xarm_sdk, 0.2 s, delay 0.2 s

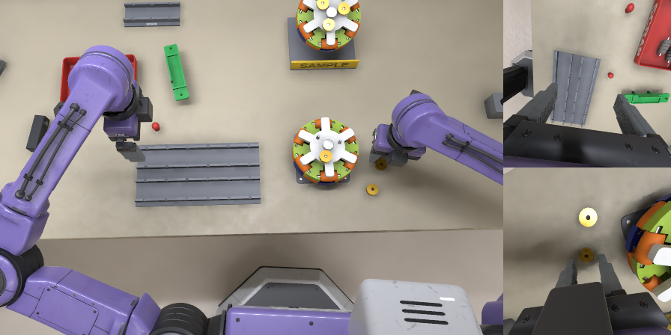R 455 -147 34, 0 0 -100, 12 99 0, 38. L 437 362 177, 0 0 -100, 100 8 0, 94. Base. Camera 142 132 963, 29 1 -96, 5 -100 0
right.set_servo_cartesian([454.8, -147.2, 34.0, 179.9, -0.1, 173.1])
right.set_gripper_position(347)
left.set_servo_cartesian([437.4, 361.7, 177.1, -179.8, 0.1, 94.4])
left.set_gripper_position(850)
base.move(0.0, 0.0, 0.0)

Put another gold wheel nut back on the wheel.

right.set_servo_cartesian([455.1, -147.6, 16.9, 179.8, -0.1, 173.1])
left.set_servo_cartesian([437.3, 361.4, 177.3, -179.8, 0.1, 94.4])
base.move(0.1, 0.0, 0.0)
